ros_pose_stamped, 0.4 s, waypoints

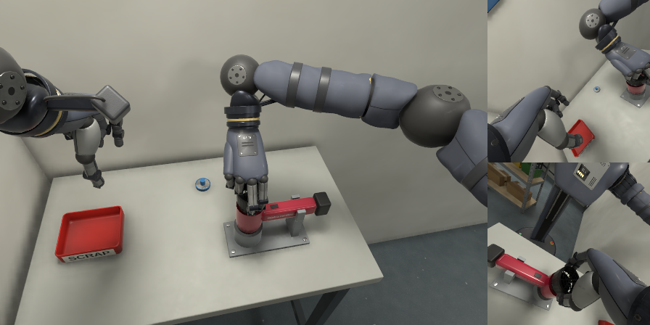R 540 -66 170, 0 0 -100, -90 44 0, 50, tips 15 14 124, 24 79 125, 7 80 125, -10 43 56, -22 41 51. L 619 150 316, 0 0 -100, -78 63 0, 43, tips 15 -7 125, 15 -87 125, 6 -43 75, -10 -40 66, -22 -39 60. Base. Camera 248 171 658, 55 -40 -73, -56 -83 4
right_pose: {position: {x: 0.5400, y: -0.0658, z: 0.1695}, orientation: {x: -0.528, y: 0.849, z: 0.002, w: 0.001}}
right_gripper: {position: 0.0502}
right_thumb: {thumb_x: 0.0150, thumb_y: 0.0141, thumb_z: 0.1244}
right_index: {index_x: 0.0240, index_y: 0.0789, index_z: 0.1251}
right_middle: {middle_x: 0.0066, middle_y: 0.0797, middle_z: 0.1253}
right_ring: {ring_x: -0.0098, ring_y: 0.0426, ring_z: 0.0560}
right_little: {little_x: -0.0218, little_y: 0.0414, little_z: 0.0513}
left_pose: {position: {x: 0.6192, y: 0.1495, z: 0.3165}, orientation: {x: -0.433, y: 0.901, z: -0.002, w: 0.000}}
left_gripper: {position: 0.0435}
left_thumb: {thumb_x: 0.0152, thumb_y: -0.0068, thumb_z: 0.1247}
left_index: {index_x: 0.0153, index_y: -0.0872, index_z: 0.1252}
left_middle: {middle_x: 0.0058, middle_y: -0.0433, middle_z: 0.0746}
left_ring: {ring_x: -0.0097, ring_y: -0.0403, ring_z: 0.0662}
left_little: {little_x: -0.0217, little_y: -0.0388, little_z: 0.0596}
base: {forward: 0.0000, left: 0.0000, turn_left: 0.000}

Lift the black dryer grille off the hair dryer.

right_pose: {position: {x: 0.5402, y: -0.0658, z: 0.1727}, orientation: {x: -0.525, y: 0.851, z: 0.001, w: 0.000}}
right_gripper: {position: 0.0361}
right_thumb: {thumb_x: 0.0160, thumb_y: 0.0401, thumb_z: 0.1194}
right_index: {index_x: 0.0227, index_y: 0.0674, index_z: 0.1235}
right_middle: {middle_x: 0.0063, middle_y: 0.0670, middle_z: 0.1223}
right_ring: {ring_x: -0.0099, ring_y: 0.0429, ring_z: 0.0559}
right_little: {little_x: -0.0213, little_y: 0.0413, little_z: 0.0514}
left_pose: {position: {x: 0.6182, y: 0.1463, z: 0.3148}, orientation: {x: -0.433, y: 0.901, z: -0.002, w: 0.000}}
left_gripper: {position: 0.0433}
left_thumb: {thumb_x: 0.0153, thumb_y: -0.0065, thumb_z: 0.1247}
left_index: {index_x: 0.0153, index_y: -0.0874, index_z: 0.1252}
left_middle: {middle_x: 0.0058, middle_y: -0.0433, middle_z: 0.0741}
left_ring: {ring_x: -0.0103, ring_y: -0.0404, ring_z: 0.0657}
left_little: {little_x: -0.0213, little_y: -0.0388, little_z: 0.0589}
base: {forward: 0.0006, left: 0.0000, turn_left: 0.001}
